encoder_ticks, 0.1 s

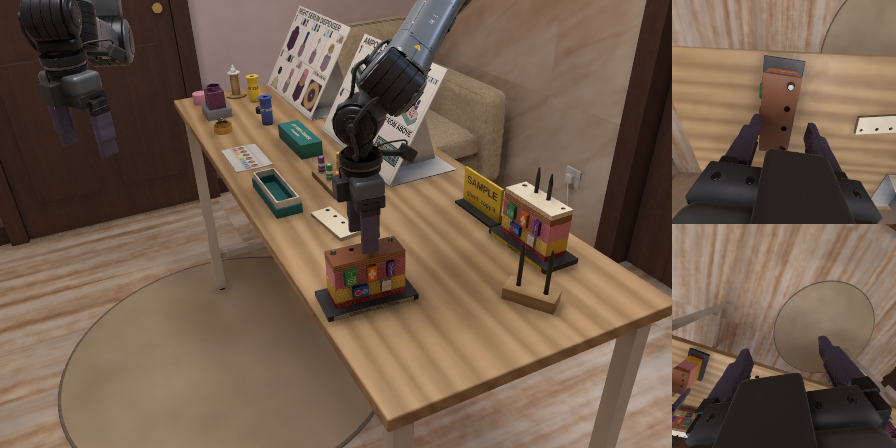R joints 12 -7 -42 100 8 -114 35, 390 43 1110, 0 0 -100, 0 -100 0, 94. L joints -36 45 15 104 -69 -41 34, 206 469 950, 0 0 -100, -67 -75 0, 62. Torso joints 678. Base. Camera 937 906 1481, -71 -48 -51, -53 84 -5
2190,1970,1569,3189,2143,748,2445,94,1636,2563,2221,3229,1264,1584,2430,62,678,0,0,2048

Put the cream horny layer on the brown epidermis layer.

2190,1971,1568,3189,2143,747,2445,94,1562,2568,2223,3309,1291,1575,2351,65,678,0,0,2048
